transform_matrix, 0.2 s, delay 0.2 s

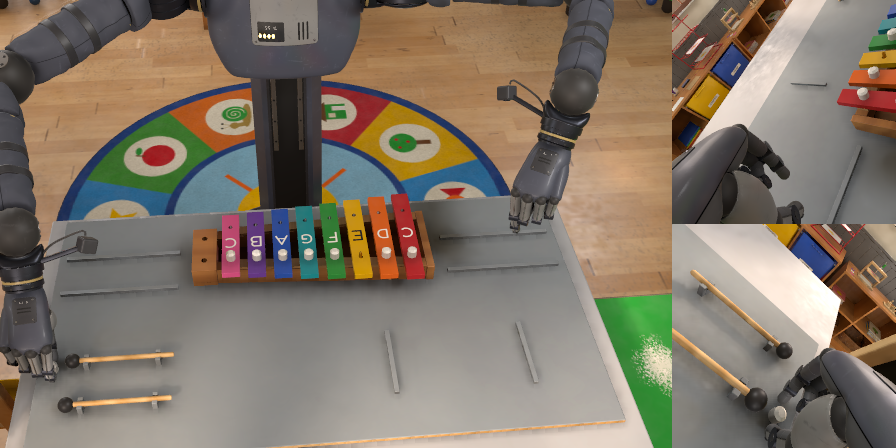R 682 -390 23, 1 0 -100, 99 11 1, 12, tips 15 28 124, 15 67 126, 6 44 74, -10 41 66, -21 40 59. L 521 375 140, 0 0 -100, -84 55 0, 14, tips 15 -27 124, 15 -68 126, 6 -43 74, -10 -40 66, -22 -39 59. Camera 1476 -10 1104, -70 6 -71, 7 100 1
right matrix: -0.107 0.994 0.006 0.682 0.994 0.107 0.002 -0.390 0.001 0.006 -1.000 0.023; gripper: 0.012; thumb: 0.015 0.028 0.124; index: 0.015 0.067 0.126; middle: 0.006 0.044 0.074; ring: -0.010 0.041 0.066; little: -0.021 0.040 0.059
left matrix: -0.550 -0.835 -0.002 0.521 -0.835 0.550 0.002 0.375 0.000 0.003 -1.000 0.140; gripper: 0.014; thumb: 0.015 -0.027 0.124; index: 0.015 -0.068 0.126; middle: 0.006 -0.043 0.074; ring: -0.010 -0.040 0.066; little: -0.022 -0.039 0.059

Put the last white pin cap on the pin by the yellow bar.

right matrix: -0.107 0.994 0.005 0.682 0.994 0.107 0.002 -0.390 0.001 0.005 -1.000 0.023; gripper: 0.000; thumb: 0.016 0.042 0.121; index: 0.017 0.052 0.123; middle: 0.006 0.044 0.071; ring: -0.010 0.041 0.063; little: -0.021 0.040 0.057
left matrix: -0.550 -0.835 -0.003 0.521 -0.835 0.550 0.002 0.375 0.000 0.003 -1.000 0.140; little: -0.021 -0.039 0.059
